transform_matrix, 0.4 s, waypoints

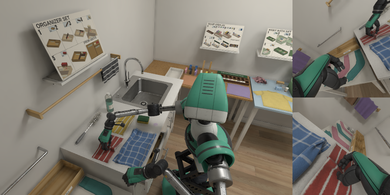R 667 -64 156, 0 0 -100, 42 91 0, 14, tips 16 36 122, 23 66 124, 6 65 123, -10 40 60, -21 40 55. L 484 264 293, 17 -3 -99, -97 16 -17, 23, tips 15 -28 124, 24 -66 126, 6 -66 125, -10 -40 66, -21 -39 60. Base. Camera 443 726 1164, -5 -81 -59, -100 5 1
right matrix: -0.906 0.423 -0.005 0.667 0.423 0.906 0.003 -0.064 0.006 0.001 -1.000 0.156; gripper: 0.014; thumb: 0.016 0.036 0.122; index: 0.023 0.066 0.124; middle: 0.006 0.065 0.123; ring: -0.010 0.040 0.060; little: -0.021 0.040 0.055
left matrix: -0.167 -0.972 0.166 0.484 -0.986 0.164 -0.029 0.264 0.001 -0.169 -0.986 0.293; gripper: 0.023; thumb: 0.015 -0.028 0.124; index: 0.024 -0.066 0.126; middle: 0.006 -0.066 0.125; ring: -0.010 -0.040 0.066; little: -0.021 -0.039 0.060
base: 0.000 0.000 0.000

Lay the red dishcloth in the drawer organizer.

right matrix: -0.905 0.424 -0.008 0.667 0.424 0.905 -0.002 -0.066 0.006 -0.005 -1.000 0.152; gripper: 0.020; thumb: 0.015 0.030 0.123; index: 0.023 0.065 0.125; middle: 0.006 0.065 0.124; ring: -0.010 0.041 0.060; little: -0.021 0.040 0.053
left matrix: -0.167 -0.972 0.166 0.485 -0.986 0.164 -0.029 0.264 0.001 -0.168 -0.986 0.293; ring: -0.010 -0.041 0.066
